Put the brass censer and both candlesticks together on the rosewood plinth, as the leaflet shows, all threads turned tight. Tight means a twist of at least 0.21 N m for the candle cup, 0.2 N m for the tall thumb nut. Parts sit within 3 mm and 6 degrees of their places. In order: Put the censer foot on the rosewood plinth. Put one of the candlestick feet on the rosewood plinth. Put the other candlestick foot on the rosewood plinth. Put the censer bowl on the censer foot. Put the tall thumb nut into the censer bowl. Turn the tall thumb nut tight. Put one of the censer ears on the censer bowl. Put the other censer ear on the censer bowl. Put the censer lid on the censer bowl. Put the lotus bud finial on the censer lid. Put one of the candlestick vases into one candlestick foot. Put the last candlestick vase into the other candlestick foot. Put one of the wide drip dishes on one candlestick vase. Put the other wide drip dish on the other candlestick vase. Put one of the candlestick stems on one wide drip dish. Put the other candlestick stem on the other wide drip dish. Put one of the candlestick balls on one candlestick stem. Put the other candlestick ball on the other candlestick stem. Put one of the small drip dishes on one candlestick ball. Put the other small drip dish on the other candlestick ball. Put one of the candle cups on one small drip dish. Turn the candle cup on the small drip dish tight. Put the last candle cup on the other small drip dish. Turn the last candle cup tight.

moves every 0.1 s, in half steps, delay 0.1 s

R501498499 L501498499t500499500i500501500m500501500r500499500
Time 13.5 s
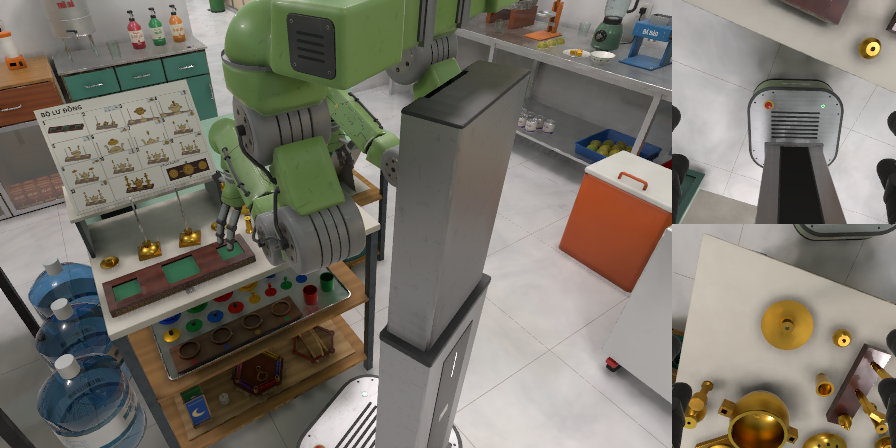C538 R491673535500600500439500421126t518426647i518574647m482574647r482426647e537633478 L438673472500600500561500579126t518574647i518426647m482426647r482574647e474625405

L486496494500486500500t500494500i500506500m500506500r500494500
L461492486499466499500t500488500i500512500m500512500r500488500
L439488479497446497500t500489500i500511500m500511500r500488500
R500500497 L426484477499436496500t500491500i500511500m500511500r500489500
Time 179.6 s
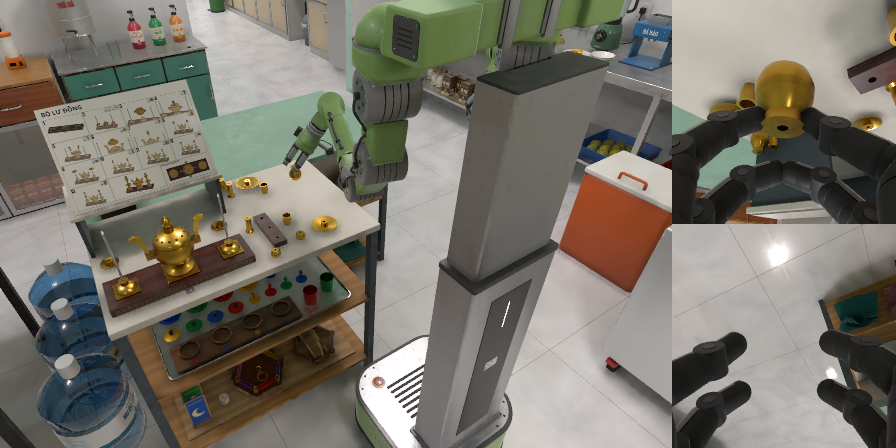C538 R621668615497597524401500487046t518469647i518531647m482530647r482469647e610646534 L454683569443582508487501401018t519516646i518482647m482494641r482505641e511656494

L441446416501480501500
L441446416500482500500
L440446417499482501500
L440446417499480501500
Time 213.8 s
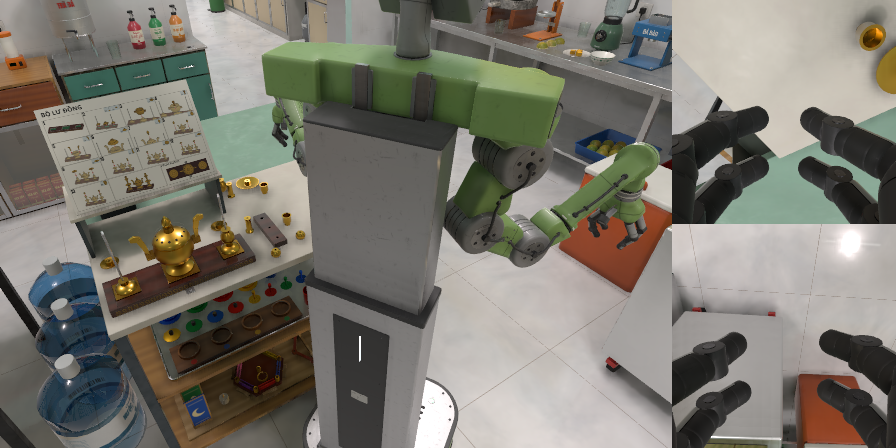C538 R676691479520597515440500580046t518469647i518531647m482530647r482469647e601669449 L455676598501597524400499506020t519518646i518482646m482482646r482518646e481650519

hold
hold
L477508499500480500500t500504500i500496500m500496500r500503500
L453516502500458500500t500508500i500492500m500492500r500508500
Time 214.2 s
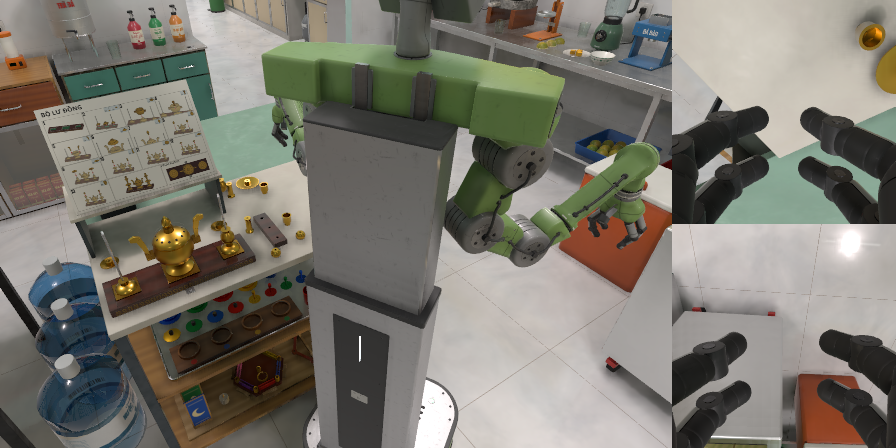C538 R676691479520597515440500580046t518469647i518531647m482530647r482469647e601669449 L455676598501597524400499505020t519518646i518482646m482482646r482518646e481649519

L435522505500442500500
L430522506500434500500
L429522504500430500500
L433522506500432500500
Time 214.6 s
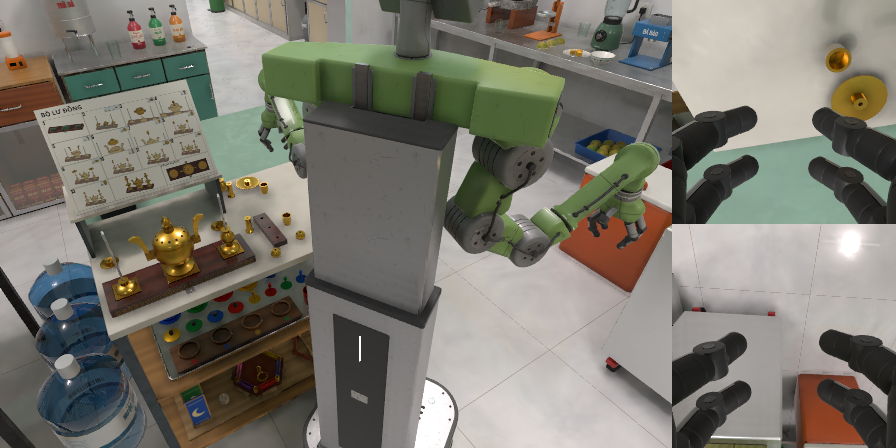C538 R676691479520597515440500580046t518469647i518531647m482530647r482469647e601669449 L441681599491597522407500463035t519525646i518475646m482475646r482526646e478653522

R500500497 L435522505501432501500
L435520505501432501500
L436520506501432501500
L436520506501432501500
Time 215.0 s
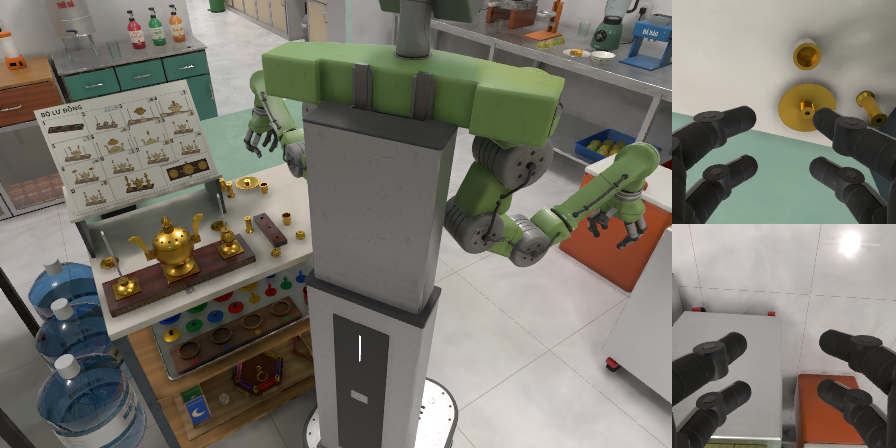C538 R676691479520597515440500580046t518469647i518531647m482530647r482469647e601669449 L426686600481597514440500420035t519525646i518474646m482474646r482526646e472655529

L437522505500432500500
L435520505500432500500
L432520505501432501500
L430522506501432501500
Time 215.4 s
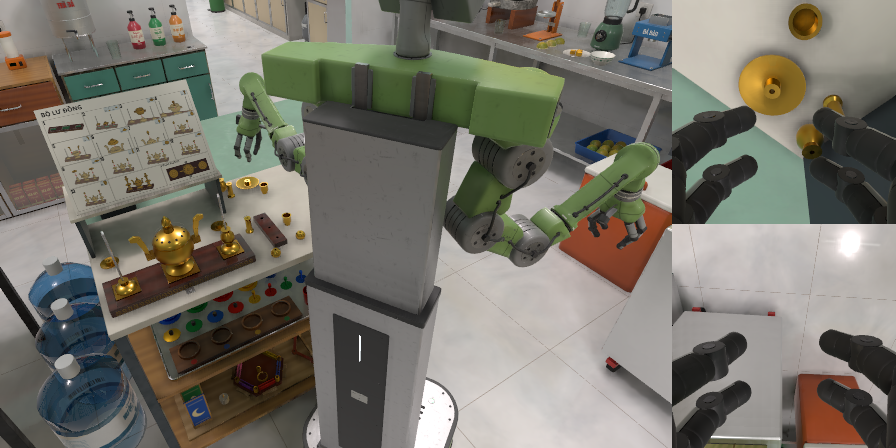C538 R676691479520597515440500580046t518469647i518531647m482530647r482469647e601669449 L414690601477597504479499402035t519525646i518474646m482474646r482526646e467654535

L430524506501432501500
L430526506501434501500
L440536502501444501500
L453544499501456501500
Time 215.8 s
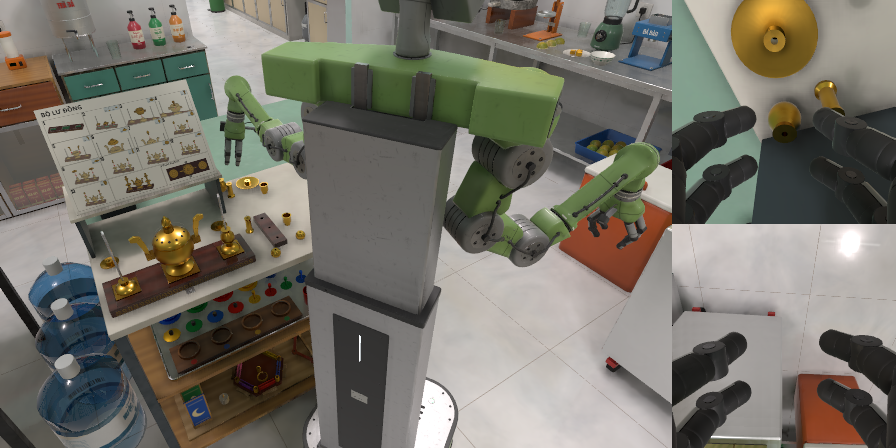C538 R676691479520597515440500580046t518469647i518531647m482530647r482469647e601669449 L399696602477597493526499403035t519525646i518474646m482474646r482526646e458650543

L472546496501474501500
L488538495503488500500
L496522496
hold
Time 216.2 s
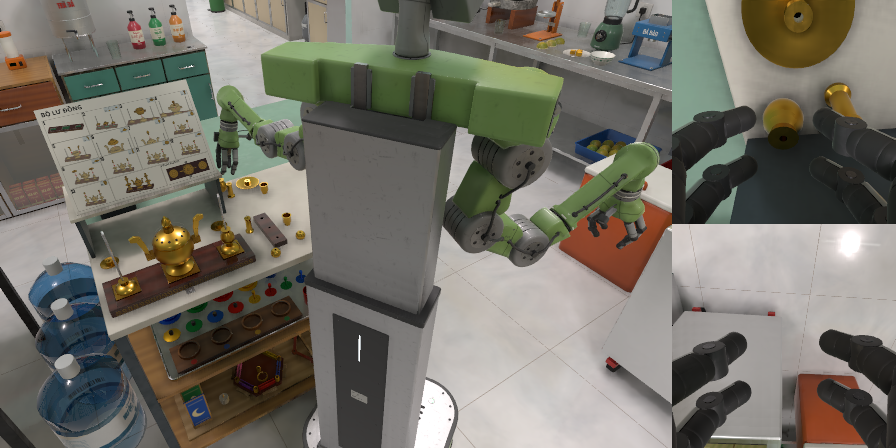C538 R676691479520597515440500580046t518469647i518531647m482530647r482469647e601669449 L394705601479597489542499409035t519525646i518474646m482474646r482526646e453649546

L501498499
hold
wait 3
L503496497
hold
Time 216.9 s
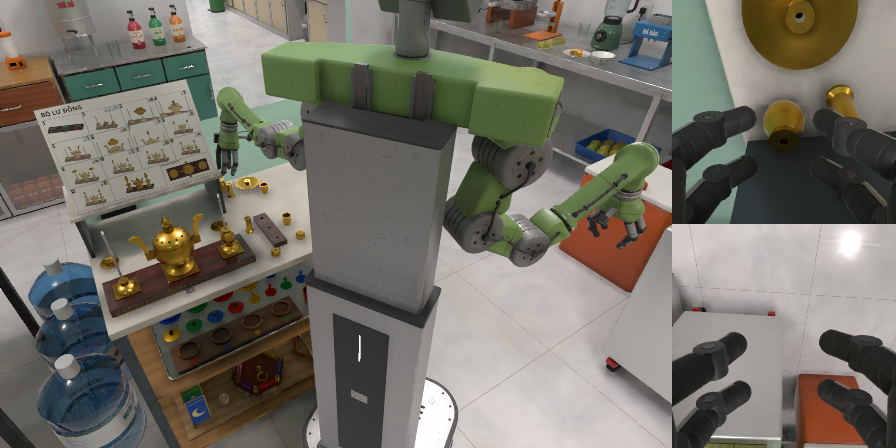C538 R676691479520597515440500580046t518469647i518531647m482530647r482469647e601669449 L394705601479597490542500409035t519525646i518474646m482474646r482526646e453649545

hold
hold
L496512496501500501500
L493526493
L492534491
